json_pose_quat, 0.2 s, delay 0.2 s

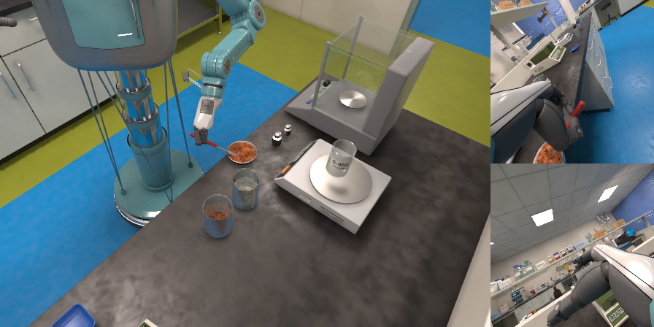R 495 -78 486, 9 99 -10, 92 -5 38, 96, tips 15 -12 123, 21 106 124, 4 106 125. L 377 251 60, 4 -10 -99, -98 19 -6, 1, tips 18 -34 106, 19 -55 108, 7 -45 65. Camera 1074 281 780, -64 10 -76, 11 99 4
{"right": {"position": [0.495, -0.078, 0.486], "rotation": [0.347, -0.442, -0.596, -0.573], "gripper": 0.096, "thumb": [0.015, -0.012, 0.123], "index": [0.021, 0.106, 0.124], "middle": [0.004, 0.106, 0.125]}, "left": {"position": [0.377, 0.251, 0.060], "rotation": [0.017, 0.633, -0.773, 0.050], "gripper": 0.001, "thumb": [0.018, -0.034, 0.106], "index": [0.019, -0.055, 0.108], "middle": [0.007, -0.045, 0.065]}}

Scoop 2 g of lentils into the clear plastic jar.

{"left": {"position": [0.380, 0.263, 0.035], "rotation": [-0.064, 0.630, -0.774, -0.016], "gripper": 0.000, "thumb": [0.018, -0.036, 0.106], "index": [0.020, -0.051, 0.106], "middle": [0.007, -0.044, 0.065]}}
